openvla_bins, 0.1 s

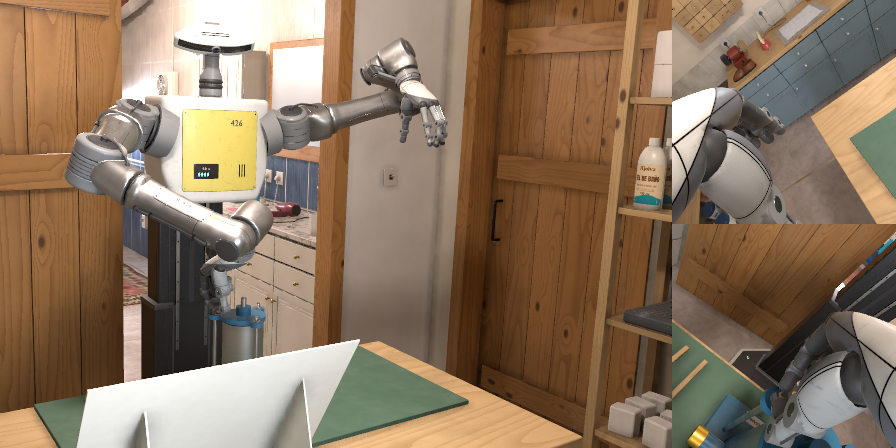R -255 186 1528, -2 99 17, -63 -15 76, 0, tips 18 39 122, 19 63 123, 7 48 68, -11 45 61. L 198 -209 1769, -4 99 16, -56 -16 81, 104, tips 9 10 133, 25 -112 135, 7 -113 135, -11 -113 131. Base. Camera 626, 4 -99 -16

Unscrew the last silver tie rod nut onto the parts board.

128 128 128 130 86 121 1 128 128 128 128 128 128 128 128 128 128 128 128 128 128 128 128 128 128 255 128 128 128 128 128 128 128 128 128 128 128 128 128 128 128
